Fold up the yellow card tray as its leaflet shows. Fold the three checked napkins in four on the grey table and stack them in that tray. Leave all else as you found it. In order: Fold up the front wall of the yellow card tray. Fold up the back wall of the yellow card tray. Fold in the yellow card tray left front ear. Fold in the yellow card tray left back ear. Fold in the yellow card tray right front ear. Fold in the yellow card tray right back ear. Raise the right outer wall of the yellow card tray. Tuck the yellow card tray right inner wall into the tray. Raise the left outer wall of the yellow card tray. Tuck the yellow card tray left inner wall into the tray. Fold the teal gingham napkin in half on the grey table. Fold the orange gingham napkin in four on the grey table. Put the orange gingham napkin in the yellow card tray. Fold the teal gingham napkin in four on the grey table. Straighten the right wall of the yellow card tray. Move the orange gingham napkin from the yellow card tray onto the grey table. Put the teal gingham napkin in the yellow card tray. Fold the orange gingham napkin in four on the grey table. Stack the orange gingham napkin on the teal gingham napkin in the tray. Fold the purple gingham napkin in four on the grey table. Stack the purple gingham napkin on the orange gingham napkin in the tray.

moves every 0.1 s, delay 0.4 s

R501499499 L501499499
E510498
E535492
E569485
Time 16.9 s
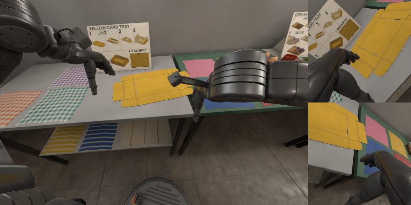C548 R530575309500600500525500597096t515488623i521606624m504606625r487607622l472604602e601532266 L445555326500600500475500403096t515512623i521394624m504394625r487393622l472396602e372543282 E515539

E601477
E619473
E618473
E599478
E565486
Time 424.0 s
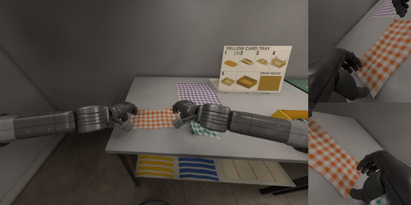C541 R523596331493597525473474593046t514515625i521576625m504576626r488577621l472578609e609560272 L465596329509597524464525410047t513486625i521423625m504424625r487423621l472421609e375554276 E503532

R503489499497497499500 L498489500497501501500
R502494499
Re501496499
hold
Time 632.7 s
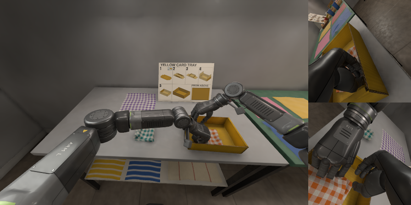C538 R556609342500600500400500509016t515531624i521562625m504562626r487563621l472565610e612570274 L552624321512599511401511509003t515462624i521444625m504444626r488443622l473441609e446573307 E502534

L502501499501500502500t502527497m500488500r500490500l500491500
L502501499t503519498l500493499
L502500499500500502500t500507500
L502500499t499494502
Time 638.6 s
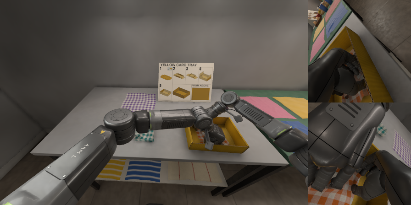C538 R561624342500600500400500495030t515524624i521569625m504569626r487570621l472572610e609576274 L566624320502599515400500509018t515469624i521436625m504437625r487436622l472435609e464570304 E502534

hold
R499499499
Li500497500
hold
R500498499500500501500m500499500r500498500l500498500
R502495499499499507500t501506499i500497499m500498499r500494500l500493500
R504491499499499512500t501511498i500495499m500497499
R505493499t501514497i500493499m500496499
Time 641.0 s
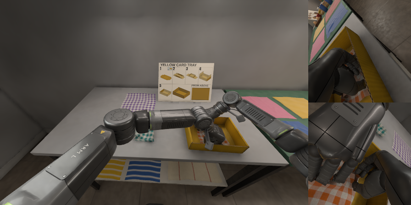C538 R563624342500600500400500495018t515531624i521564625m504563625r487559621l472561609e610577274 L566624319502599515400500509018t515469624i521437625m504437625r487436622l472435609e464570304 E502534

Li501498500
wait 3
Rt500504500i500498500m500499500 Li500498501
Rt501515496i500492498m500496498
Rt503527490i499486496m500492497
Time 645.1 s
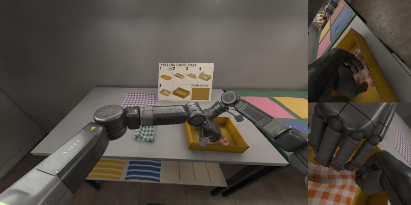C538 R563624342502600500400502494000t515546621i516559625m504554624r487551621l472553609e609576275 L560617320506598517400504509030t515475624i521431626m504431625r487430622l472429609e456568307 E502534

L499505501501501500500
L500510501
L500513501502501500500
L500514502
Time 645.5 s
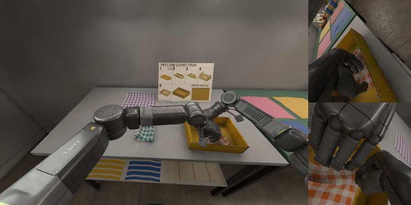C538 R563624342502600500400502494000t515546621i516559625m504554624r487551621l472553609e609576275 L560617320506598517400504509030t515475624i521431626m504431625r487430622l472429609e456568307 E502534

L500513502502501500500
L501512502
L500508501501500500500
L499507501
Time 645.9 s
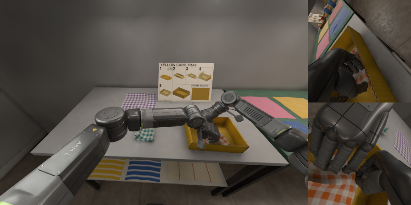C538 R563624342502600500400502494000t515546621i516559625m504554624r487551621l472553609e609576275 L560621321506598518401504510030t515475624i521431626m504431625r487430622l472429609e457570306 E502534

L499505501
L498504501t500498500
L498503500
hold
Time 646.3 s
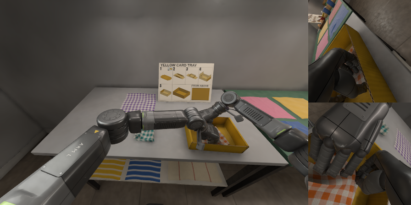C538 R563624342503600500400503495000t515546621i516559625m504554624r487551621l472553609e610576275 L561624322506598520401504511030t515476624i521432625m504431625r487430622l472429609e458572306 E502534

Li500499500
Lt501498500
hold
Lt501497501
L499502500t501498501i500499501m500501500r500501500l500501500
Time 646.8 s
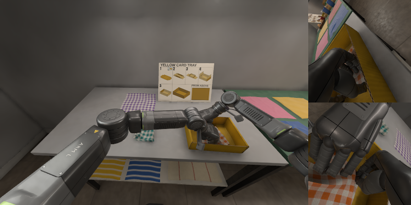C538 R563624342503600500400503494000t515546621i516559625m504554624r487551621l472553609e609576275 L561624322506598520401504511030t515476624i521431625m504431625r487430622l472429609e458572306 E502534

Lt500494500i500504500m500505500r500505500l500505500
Lt500493500i500505500
Lt500492499i500506500m500505500r500505500l501505500
Lt501493499i500505500m500505500r500505500l501505500
Lt501493499i500506500m500505500r500505500l500505500
L498502500i500506500m500506500r500506500l500505500
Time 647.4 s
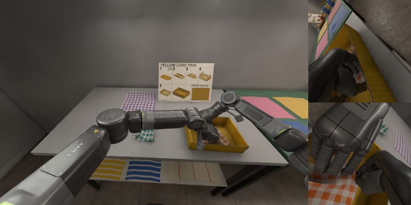C538 R563624342503600500400503494000t515546621i516559625m504554624r487551621l472553609e609576275 L561624322506598520401503511027t515475625i521433626m504434625r487433622l472432609e458571306 E502534

Lt500496500i500507500m500506500r500506500l500505500
Lt500497500i500508499m500506500r500506500l500505500
Lt500496500i500508499m500506500r500506500l500505500
Lt500496500i500508499m500506499r500506500l500505500
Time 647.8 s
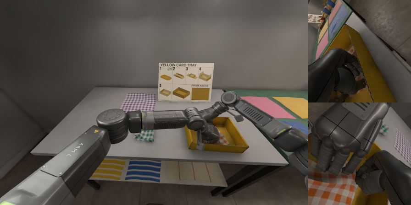C538 R563624342502600500400502494000t515546621i516559625m504554624r487551621l472553609e609576275 L561624322506598520401504511013t515466624i521438626m504440626r487439622l472438609e458572306 E502534

Lt500496500i500507499m500506499r500506500l500505500
L497503500t500496500i500507499m500505500r500505500l500505500
Lt500496500i500501499l500505500
Lt500495500
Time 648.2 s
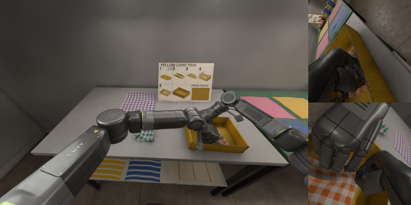C538 R563624342502600500400502494000t515546621i516559625m504554624r487551621l472553609e609576275 L561624322507598520401504511002t515462624i521445626m504447626r487447622l472444609e457572306 E502534

Lt500494500
Lt500494499
Lt501490496i500506498m501504498
Lt502474489i499515495m501508496
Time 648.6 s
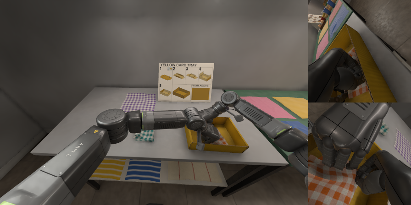C538 R563624342502600500400502494000t515546621i516559625m504554624r487551621l472553609e609576275 L561624322507598520401504511000t515459625i521448626m504452626r487452622l472450609e457572306 E502534

L498503500t504464480i498522490m501512493
Lt505463479i498523489
Lm501511493
Lt505465480i497522489
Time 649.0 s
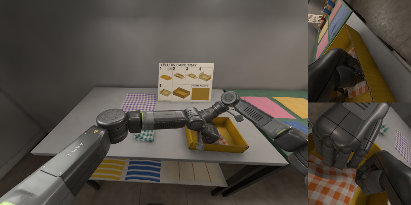C538 R563624342503600500400503494000t515546621i516559625m504554624r487551621l472553609e609576275 L561624322506598520401504511000t515456625i521447625m504452626r487453622l472451609e457572306 E502534

hold
L498503500
hold
Lt506467481
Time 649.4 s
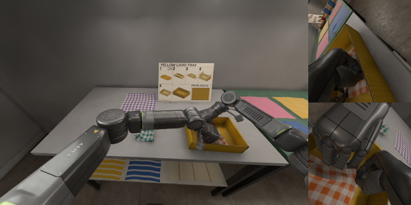C538 R563624342503600500400503494000t515546621i516559625m504554624r487551621l472553609e609576275 L561624322507598520401504511000t514453624i521448626m505453626r487453622l472451609e457572306 E502534

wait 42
L498499499
L498496498
L498492499500500501500
L499490499
L499489500
L499490499500500501500
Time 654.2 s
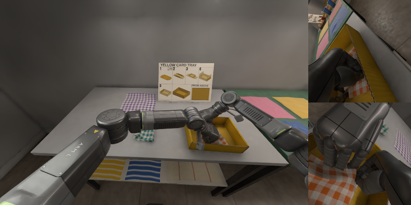C538 R563624342502600500400502494000t515546621i516559625m504554624r487551621l472553609e609576275 L561624322506598520401504511000t514451623i522448626m504453625r487453622l472451609e457572306 E502534

hold
L500497499t501506501i499502499m500497500r500496500l501496500
Lt500507501i499501500m500496500
Lt500506500
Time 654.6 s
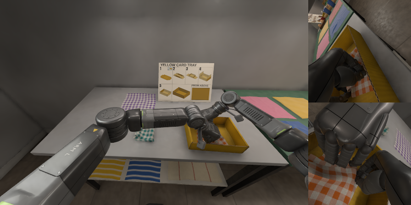C538 R563624342502600500400502494000t515546621i516559625m504554624r487551621l472553609e609576275 L561621322505598520401503511000t514451623i522448626m504453625r487453622l472451609e457570306 E502534

L499499499t500499498i499504499m500499500r500499500
Lt500498499
Lt500496499i500503499
hold
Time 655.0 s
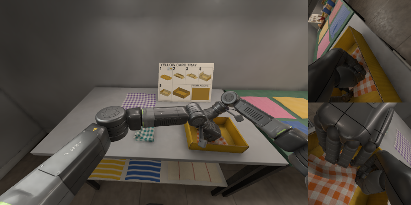C538 R563624342502600500400502494000t515546621i516559625m504554624r487551621l472553609e609576275 L561619322504598520401502511000t515455624i522446626m504451625r487450622l473449609e458569306 E502534

L498493499t500501500i500498501m500496501r500496500l499496501
L497484499t500513501i500488501m499489501r500489500l499490501
L495473499501500501500t500523500i500481500m499480501r500479500l499480500
L493465499t500522500i500481500m500485500l500482499
L486462500i500486499m501487499r500488500l501488499
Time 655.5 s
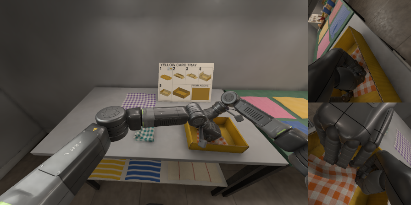C538 R563624342502600500400502494000t515546621i516559625m504554624r487551621l472553609e609576275 L561619322504598520401502511000t514457624i522448626m504450625r487449622l473447609e458569306 E502534

L477463499500499501500i499494499m501493499r500495500l501494499e481476506
R500498499500500500500 L467467499t501501501e471473506
R501493499500500501500 L462472498500498501500i499500499l500498500e466476505
R502485499500501503500 L459476498t501499500e463484503
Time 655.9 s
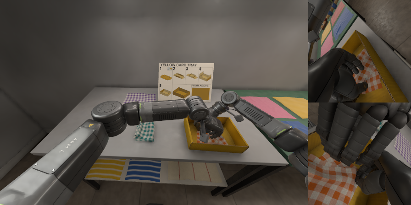C538 R563624342502600500400502494000t515546621i516559625m504554624r487551621l472553609e609576275 L559610322504598521401501511029t514476624i522432627m503433626r487431622l472430610e456564307 E502534

R502478498500501504500 L458478498499498500500e462488501
R502471498500500504500t504526486i503477491l500499500 L457479498
R502469497500500504500m500497499 L456483497500499500500
R502469498499500504500i500476490r500499500 L455486497500499501500
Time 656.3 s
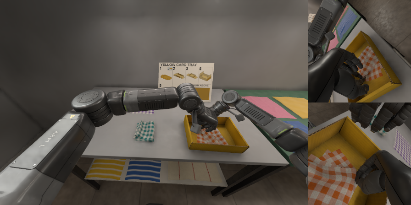C538 R563622342501600500400501494000t516546621i516560626m504550622r487551621l472553609e609576274 L546596321502598521400500509040t515481625i521426625m504426625r487426622l472424609e445554309 E502534

R502469498499500505500i492480491m500496499r500498500l500498500 L455487498500498501500
R501470498500500505500 L455487498
R501470497500500505500i495479491 L454487498e458496488
R501469496500500504500i498475489 L456488497499499500500
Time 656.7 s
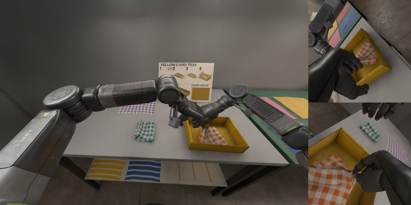C538 R565612341496600500400496495000t516553619i529555625m504549622r487551621l472553609e611573273 L529588321503598522400501507039t515480624i521426625m504426625r487426622l472423609e429550309 E502534

R501469496499500504500t505519488m501495497 L460489498
R500469497500500505500t504516490i494482491m501494497r500499500 L467491498
R499470498500500505500i497489494e500491502 L474493499500499501500
R498470498500500505500i497489495e500489502 L485495499
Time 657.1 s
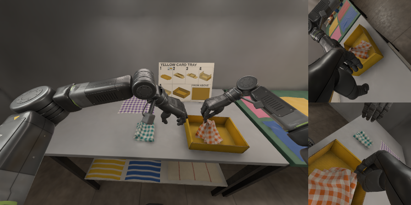C538 R565601341489599500401489495000t514554618i523560627m504549623r487549621l472551609e612570273 L513584320502598522400500506039t515480624i521426625m504426625r487426622l472423609e412549305 E502534

R496470497499500505500
R497479498
R498490498r500503500l500502500 L499500499
R499497499
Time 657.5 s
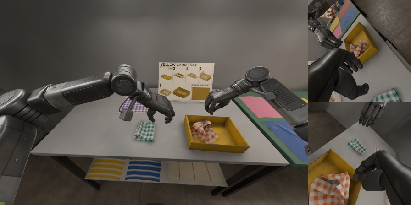C538 R565588340482598499402482495000t515559616i522547622m504550623r487548621l472551609e613567273 L499580320501598521400500504039t515480624i521426625m504426625r487426622l472423609e400549300 E502534

hold
R500499499t503510495i499490494m500495498l500501500 L500499499t500503500i500497500m500497500r500496500l500497500
R504499498t502499501i500499497m499502500r500506501l499506500 L506500500500499500500
R510499497t499477508i501513500m499512502r500515501l498514501 L513502502500498500500t500503500
